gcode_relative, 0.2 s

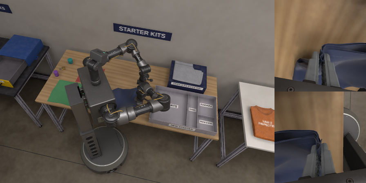R 372 -44 155, -9 5 -99, -49 -87 0, 5. L 470 129 154, -10 5 -99, -49 -87 0, 7. Base. Camera -67 -870 1681, 27 52 -81, 92 -40 5

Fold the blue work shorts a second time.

T1 G91 G1 X2.8 Y-3.7 Z27.8 A-0.6 B-1.2 C2.1 S4.6
T2 G91 G1 X-2.8 Y0.8 Z26.8 A-0.9 B-1.3 C1.9 S4.3
